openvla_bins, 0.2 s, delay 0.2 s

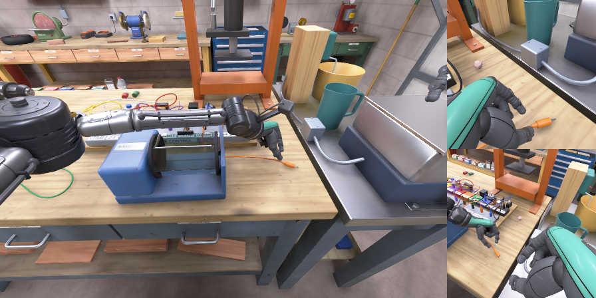R 346 -77 270, -46 72 52, -18 -65 74, 10, tips 15 29 124, 15 64 126, 6 44 75, -10 40 66, -21 39 60. L 170 9 529, 50 76 42, -35 62 -70, 11, tips 15 -28 125, 15 -65 125, 6 -43 74, -10 -40 66, -21 -39 60. Base. Head 7 34. Camera 408, -1 -75 -66

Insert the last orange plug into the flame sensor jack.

128 128 128 128 128 128 27 128 128 128 128 128 128 128 128 128 128 128 128 128 128 128 132 136 133 128 129 128 29 128 128 128 128 128 128 128 128 128 128 128 128 128 128 128 128 128 128 128 128
